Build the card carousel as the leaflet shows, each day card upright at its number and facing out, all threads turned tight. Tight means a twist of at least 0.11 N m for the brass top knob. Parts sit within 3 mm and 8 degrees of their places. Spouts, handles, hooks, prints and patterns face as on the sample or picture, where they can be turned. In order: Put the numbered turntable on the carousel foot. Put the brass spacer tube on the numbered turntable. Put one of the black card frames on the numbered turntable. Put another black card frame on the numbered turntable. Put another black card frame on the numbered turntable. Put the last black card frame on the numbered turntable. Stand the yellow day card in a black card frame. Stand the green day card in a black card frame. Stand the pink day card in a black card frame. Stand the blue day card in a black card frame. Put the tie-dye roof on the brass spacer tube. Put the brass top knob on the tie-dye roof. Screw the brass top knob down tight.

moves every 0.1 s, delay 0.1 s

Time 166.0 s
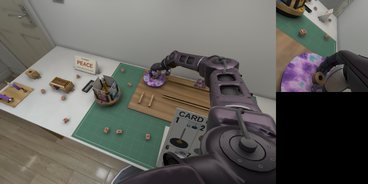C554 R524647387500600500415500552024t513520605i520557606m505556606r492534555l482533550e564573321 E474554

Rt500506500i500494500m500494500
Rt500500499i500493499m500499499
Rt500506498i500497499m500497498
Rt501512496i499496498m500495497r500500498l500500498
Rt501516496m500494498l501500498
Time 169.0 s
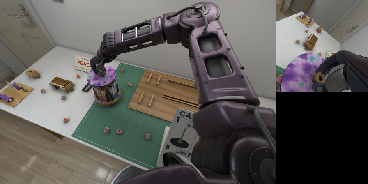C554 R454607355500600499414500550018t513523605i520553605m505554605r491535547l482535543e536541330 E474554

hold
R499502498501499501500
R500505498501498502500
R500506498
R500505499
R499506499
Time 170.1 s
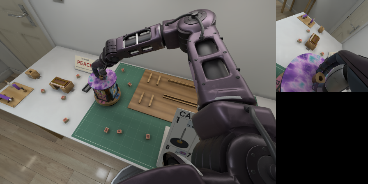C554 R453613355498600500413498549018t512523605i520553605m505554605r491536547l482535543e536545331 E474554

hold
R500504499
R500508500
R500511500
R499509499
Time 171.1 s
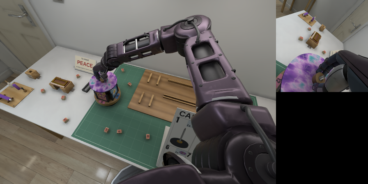C554 R453617355498600500413498549018t512523605i520552605m505554605r491536547l482535543e535548331 E474554

Rt500499500i500501500m500501500
Rt500497500i500503500m500503500
Rt500495500i500505500m500505500
Rt500486500i500517500m500515500r500500501l500500501
R500500498t501489500i500514500m500512500r500498505l500498505
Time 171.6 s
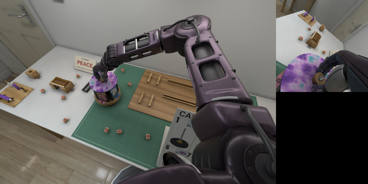C554 R453617355498600500413498549027t512518605i520557605m505558605r491536547l482535543e535548331 E474554

Rt501493500r500499504
Rl500499502
Rr500500502l501500501
Rt500501500l501500501
Rl501499502
R499498499r500500502l500500501
R499491499l500500501
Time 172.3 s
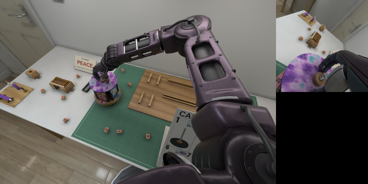C554 R453617355498600500413498549047t513509605i520569605m505569605r491534553l482532549e535548331 E474554

R500482499r500500502
R503473498l500500501
R508470498500499500500e513480497
R521482496499497500500e523485496
R536498495498495499500
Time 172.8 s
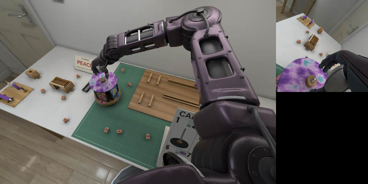C554 R456607355498600500412498548047t513510605i520569605m505569605r491534555l482533550e538543331 E474554

R547512493497494499500
R553516493497493499500
R555519490497492498500
R555518489498492498500
R555518487498492498500
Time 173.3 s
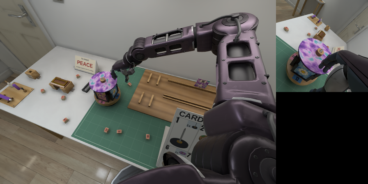C554 R480614352500600496407501538047t513510605i520569605m505569605r491534555l482533550e558544326 E474554

R555517486498492498500e543510478
R556517485498491497500e540508476
R556516484499491497500
R554516483499491497500
R554515482500492497500
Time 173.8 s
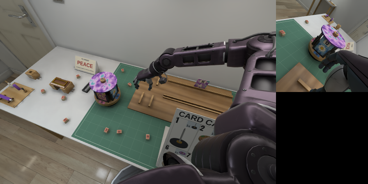C554 R507623345504600494403505525047t513510605i520569605m505569605r491534555l482533550e579550315 E474554

R554514481500492497500
R554513479500491497500
R553513478500491496500
R553513476500491496500
R552512475501491496500
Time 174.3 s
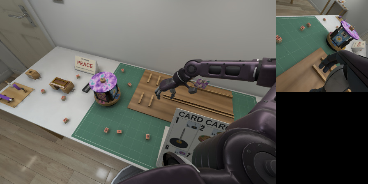C554 R534630336509599495401510511047t513510605i520569605m505569605r491534555l482533550e595554299 E474554

R553511474501491496500e520506460
R552510474501491496500e518507460
R551510473501491496500
R549509472502491496500
R547509472502492495500
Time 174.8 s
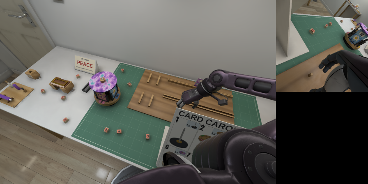C554 R560635323516599499401516496047t513510605i520569605m505569605r491534555l482533550e605556279 E474554

R538507477502493496500
R528507483501495497500
R515511491501497498500e501503492
R505514497e499505502
R500510500
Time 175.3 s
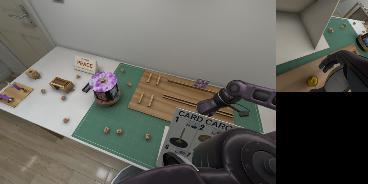C554 R576640314520598503403520487047t513510605i520569605m505569605r491534555l482533550e608557266 E474554

hold
R499500500
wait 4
R498500501
R497500502
hold
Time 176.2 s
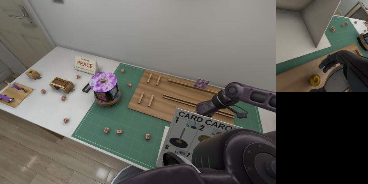C554 R576642314520598503403521487047t513510605i520569605m505569605r491534555l482533550e608558267 E474554

hold
R499500500
hold
R499503500t500505500i500495500m500495500
R499510500499499500500e498496513
R499515500i500495500m500495500e497493518
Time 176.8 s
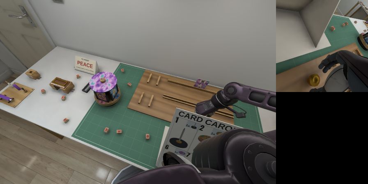C554 R575643315520598503403521487040t513513605i520566605m505565605r491534555l482533550e607557270 E474554

R499518500t500504500i500495500m500495500e496494519
R499513501t500505500i500495500m500495500e496498516
R499507500i500495500m500495500
Rt500505500i500495500m500495500
Rt500505500i500495500m500495500
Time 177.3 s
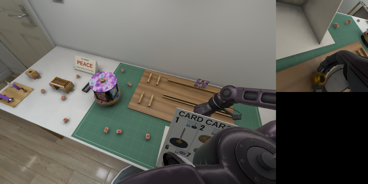C554 R575649315520598503403520486028t513518605i520559605m505559605r491534555l482533550e606555275 E474554

Rt500505500i500495500m500494500
Rt500500499i500497500m500500499
Rt500507498i499498499m500497498
Rt501513496i499496498m500495497r500500498l501501498
Rt501517496i499493498m500492498
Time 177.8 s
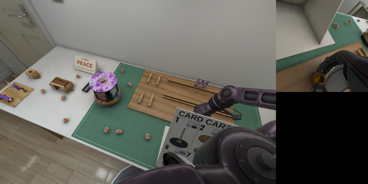C554 R575649315520598503403520486024t513520604i520556605m505557605r491534555l482533550e606555275 E474554

Rr500500498
Rm500492497r500500498l501500498
R499499499r500500498
R499496499r500500498l500500498e500496500
R499489500e500489501
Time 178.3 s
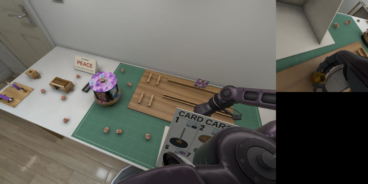C554 R575648315520598503403520486022t513522604i520556605m505556605r492534552l483533547e606555275 E474554

R499481500r500500498l500500498e500483499
R499474500e501478498
R499473500e501478497
R499477499r500501498l500501498e500480498
R499478500e500479499
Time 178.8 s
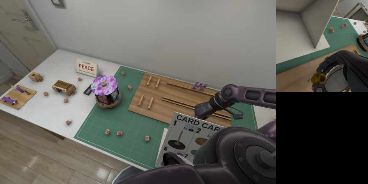C554 R575646315520598503403520486022t513522604i520556605m505557605r492534550l482533545e606555274 E474554

R499475500e500476501
R499477500e500477501
R498480499i498492498r500501499l500501499e500481500
R498483500e500484500
R499483500e499484500
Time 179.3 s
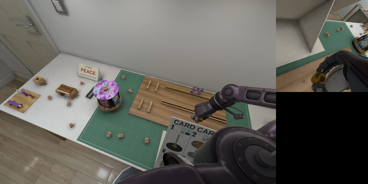C554 R575646315520598503403520486022t513522604i520556605m505556605r492536548l482535543e606555274 E474554

R499480500e500481501
R499480500e499479501
R498483499e499479504
R499487500e498483505
hold
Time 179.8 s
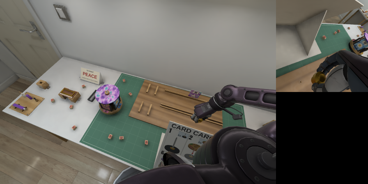C554 R575648315520598503403520486022t513522604i520556605m505556605r492536547l482535542e606555275 E474554

hold
hold
hold
hold
R493495502500500499500
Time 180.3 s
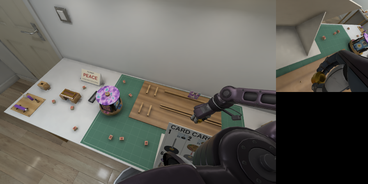C554 R575649315520598503403520486022t513522604i520556605m505556605r492536547l482535542e606556275 E474554

R485492505500499499500
R471490510500498499500
R460491514500497499500
R449491518500496499500
R443491520500495499500
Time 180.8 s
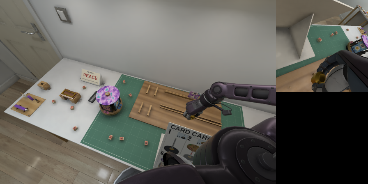C554 R564646319522598503404522484022t513522604i520556605m505556605r492536547l482535542e604555280 E474554

R441491521500494499500
R441491520500494499500
R442491520500495499500e471506541
R442491519500495499500
R442492519500495500500
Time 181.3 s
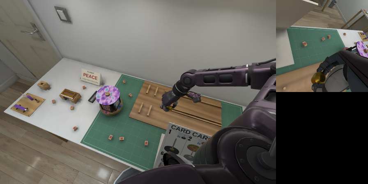C554 R536641329523597505406524475022t513522604i520556605m505556605r492536547l482535542e593556301 E474554

R442492519501494500500
R441493518501494500500
R441493518500494500500
R441493518500494501500e451500529
R442493517500493501500t500514496
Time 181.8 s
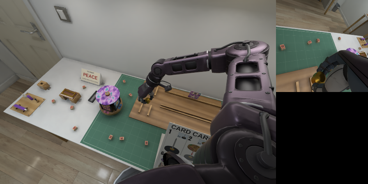C554 R508638339523597507409524466022t513522604i520556605m505556605r492536547l482535542e572558319 E474554

R442493517501493501500
R442494516500494501500
R441494517500494501500
R442495516500493501500
R442494516501493501500
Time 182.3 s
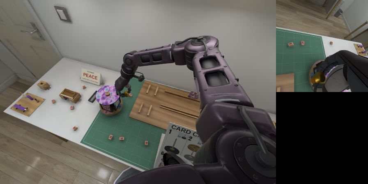C554 R479635348521597509413523455022t513522604i520556605m505556605r492536547l482535542e546560329 E474554

R444495515501493502500e439508500
R450496513500494502500
R459497511500495502500
R475502506501497501500
R489507503
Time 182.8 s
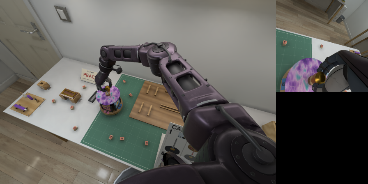C554 R455634354518598510418520446022t513522604i520556605m505556605r492536547l482535542e518565328 E474554

R497506500
hold
hold
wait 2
R500499498
R501499498
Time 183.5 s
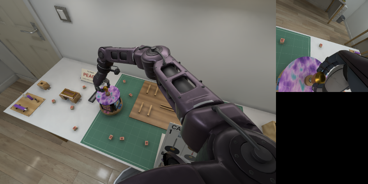C554 R453636355517598511418521446022t513522604i520556605m505556605r492536547l482535542e513567327 E474554

hold
R500499498
hold
hold
R500500499499500501500
R500501499497500502500
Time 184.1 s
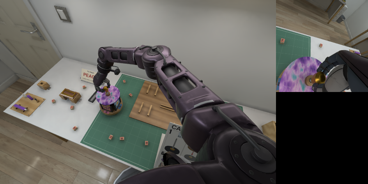C554 R454636355517598511418521446022t513522604i520556605m505556605r492536547l482535542e513567327 E474554

R501502499497500503500
R500501499497500503500
hold
R500500498
hold
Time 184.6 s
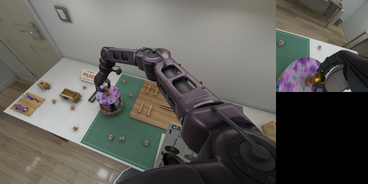C554 R454637355514599507418515445022t513522604i520556605m505556605r492536547l482535542e513569327 E474554

hold
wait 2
R499500499501500500500
hold
R500501499
R500502499
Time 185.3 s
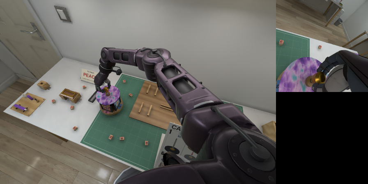C554 R454637355514599508418516445022t513522604i520556605m505556605r492536547l482535542e514569327 E474554

R500503499
R499504498
R499505498
R499504499
hold
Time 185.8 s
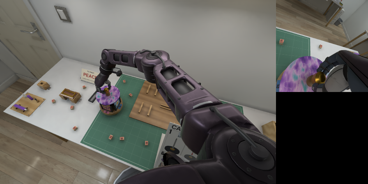C554 R454639355514599508418516445022t513522604i520556605m505556605r492536547l482535542e513571326 E474554

hold
R499499499502512497500
R499499499504526495500e515486508
R499499499503541496500
R499499500502549498500
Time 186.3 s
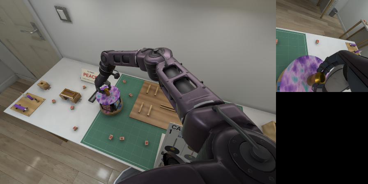C554 R454640355519598507409521465022t513521604i520556605m505556605r492536547l482535542e515569327 E474554

R499499501500552500500e511473506
R499498501500550500500
R500499500500548500500e492472502
R500499500500548500500e495486501
R500499500500548500500e500502500
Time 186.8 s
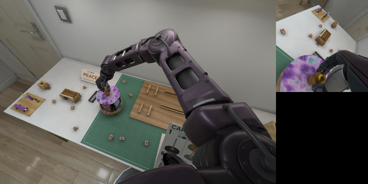C554 R454640355519598491413521544022t512521604i520556605m505556605r492536547l482535542e519557330 E474554

R501499500500551500500
R501498500500554500500t503514496i500492497m499493498
R501499500501556499500
R501498500501556499500
R501498499500556500500e476507494
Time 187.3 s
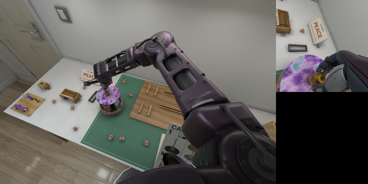C554 R454640355505598480479521595022t513521604i521555605m504556605r492536547l482535542e516558329 E474554

R501498499500555500500e473506492
R501498499500556500500e471505490
R501498498501552500500
R501498498501545500500e475504490
R501498498500532500500
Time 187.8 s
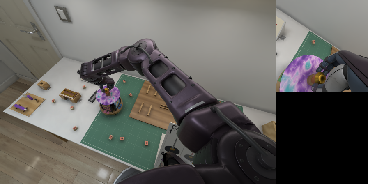C554 R454639355487598484563520575022t513521604i521555604m504556605r492536547l482535542e504561325 E474554

R500498499500517500500
R500498499500506500500
hold
hold
R499498499500498500500t501509498i499496499m500496499
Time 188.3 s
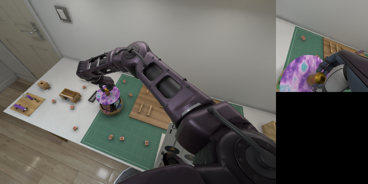C554 R454639355484598487578520560022t513521604i521555604m504556605r492536547l482535542e499562323 E474554

R499498499500493500500t500502500i500499500m500499500e501495501
R499498499500482500500t500498500i500502500m500502500
R499498499500470500500t500496500i500504500m500504500
R498499499499455500500
R498500499499445500500i500502500
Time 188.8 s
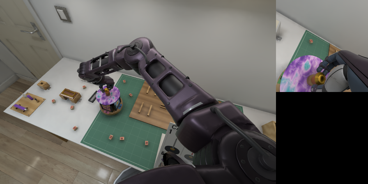C554 R454639356490598482550521584029t513517605i521558605m504560605r492536547l482535542e504559325 E474554

R498500499500440501500i500501500r500499503l500499501
R499499498500439501500t500501500i499501501m501501500l500498504
R499500497500439500500t500501500i499502501r500497504l500499503
R498500497500439500500r500499505l501499505
R498500498500442500500i500501500e518499503
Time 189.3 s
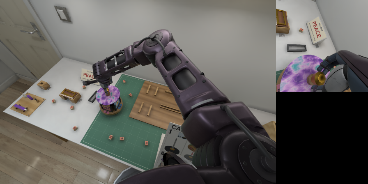C554 R453639355508598481463521590031t513517605i520560606m505561606r492534551l481534546e515556329 E474554

R498499498499446500500l500500502
R499499498500449500500r500500502l500500501
R499500497500449500500l500500501
R500500497500449500500
R500500497500446500500l500500501
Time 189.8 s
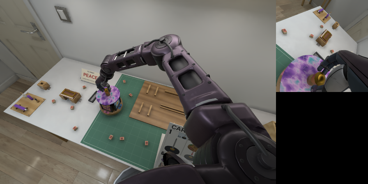C554 R453639355521598494406522527031t513518605i520561605m505561606r492534555l482533549e521560330 E474554

R501500497500444500500
R500500496500449501500
R500500496500458501500
R500499498500475500500
R500499499
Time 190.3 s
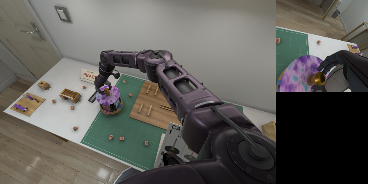C554 R454640355518598510415520451031t513518605i520561605m505561606r492534555l482533550e515571327 E474554

hold
hold
R500500499501502500500t500505500i500494500m500494500
R499500499501506500500
R499499499500516500500t500505500i500494500m500494500
R499499499500527500500t500503499i500499499m500498499
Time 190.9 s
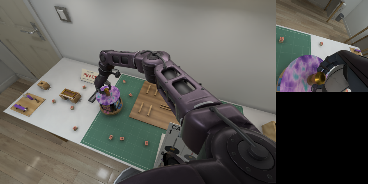C554 R454640355518598511416521450025t513520605i520557606m505558606r492534555l482533550e514571326 E474554

R500499500500540500500t501509498i499497499m500496498r500500499l501500499
R500499501501549500500t502515496i499494498m500494497r500500497l501500498e519483508
R499499501501552500500t502515496i499493498m500492497
R499499500500551500500t502515496i499492498m500491497l500500498
R499499500500551500500r500500498l500500498
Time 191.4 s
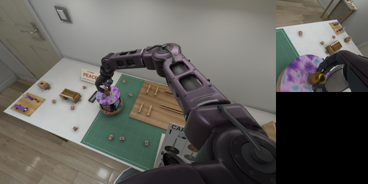C554 R454640355521598498403521512023t513522604i521557605m505557605r492534553l483533548e522565329 E474554

R500499500500551500500r500500498e497491501
R500498500500552500500t501512497i498494499m500493498r500500498l500500498
R500498500500554501500t502514496i498493498r500500498
R501498500501555500500t502513497r500500498l500501498
R501498500501556500500t501510498i499495499m500494498r500500498
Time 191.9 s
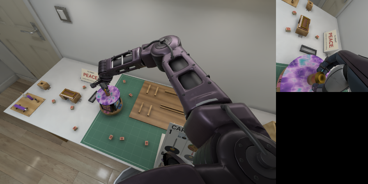C554 R454640355512598482446521581023t513522604i520556605m505557606r492533550l482533545e520561330 E474554

R501498500500556500500r500501498l500501498e474501495
R501498500500556500500
R501498499500550500500l500501499e473498492
R501499498500542500500t502513497i499495499r499501499e476496492
R501498499501528500500t502512497
